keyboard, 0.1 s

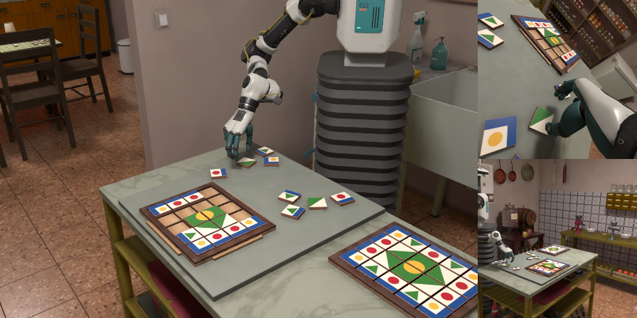R -13 680 1419, 0 100 0, -60 0 -80, 60, tips 15 9 124, 24 84 125, 6 84 125, -10 40 66, -22 39 59. Base. Camera 751, -1 45 90, 100 3 0

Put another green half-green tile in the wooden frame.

> d3 f4 w4
